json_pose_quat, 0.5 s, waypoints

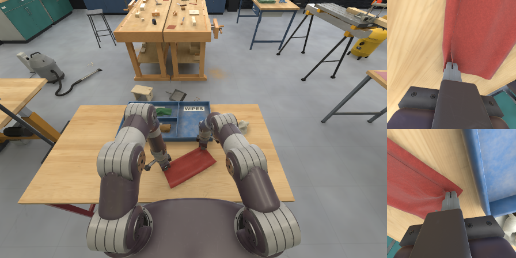R 537 -65 824, 0 0 -100, 98 -21 0, 2. L 394 170 825, -1 0 -100, -86 -51 0, 2. Base. Head 0 52. Camera 19 1 1689, 61 0 -79, 0 -100 0
{"right": {"position": [0.537, -0.065, 0.824], "rotation": [0.000, 0.778, 0.629, 0.000], "gripper": 0.002}, "left": {"position": [0.394, 0.170, 0.825], "rotation": [0.001, 0.868, -0.497, -0.003], "gripper": 0.002}, "base": [0.000, 0.000, 0.000], "head": [0.000, 0.909]}

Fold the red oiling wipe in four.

{"right": {"position": [0.540, -0.064, 0.820], "rotation": [0.003, 0.784, 0.621, 0.004], "gripper": 0.000}, "left": {"position": [0.397, 0.171, 0.821], "rotation": [-0.001, 0.868, -0.497, -0.002], "gripper": 0.000}}
